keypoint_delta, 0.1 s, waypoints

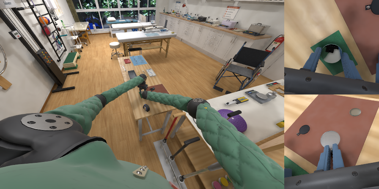R 130 816 777, 43 65 62, 82 0 -57, 7. L 5 808 819, 0 100 0, 89 0 -46, 49. Camera 834, 0 72 69, 100 0 0

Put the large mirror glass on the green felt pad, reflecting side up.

R501503500503502497496502502 L501510501496500501503500496
